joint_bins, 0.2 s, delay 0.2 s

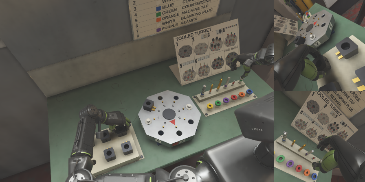R joints 80 77 -64 126 -109 80 -132, 433 -307 200, 0 0 -100, 100 0 0, 48, tips 15 15 124, 24 78 125, 6 78 125, -10 40 66, -22 39 59. L joints 74 70 -80 87 121 -76 -80, 434 338 70, 0 0 -100, 1 100 0, 40, tips 15 -19 124, 24 -74 125, 6 -75 125, -10 -40 63, -21 -39 57. Torso joints 468. Base. Camera -42 339 929, 61 -15 -78, -34 -93 -10

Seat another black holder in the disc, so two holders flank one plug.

128 128 128 128 128 128 128 128 128 128 128 128 128 128 128 128 128 128 128 128 128 128 128 143 129 128 132 131 116 137 67 128 128 128 128 128 128 128 128 128 128 128 126 128 128 128 128 128 128 128
